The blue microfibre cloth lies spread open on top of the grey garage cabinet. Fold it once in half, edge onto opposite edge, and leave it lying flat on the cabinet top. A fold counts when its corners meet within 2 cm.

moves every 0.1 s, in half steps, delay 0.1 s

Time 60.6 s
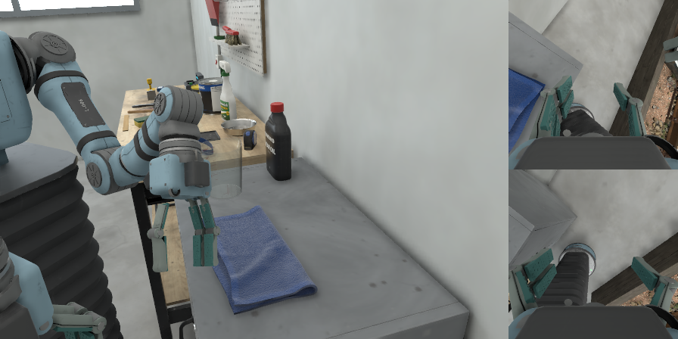C524 R448577300500600500452500412120e398538328 L471581360504582442438457434070e427570418

done
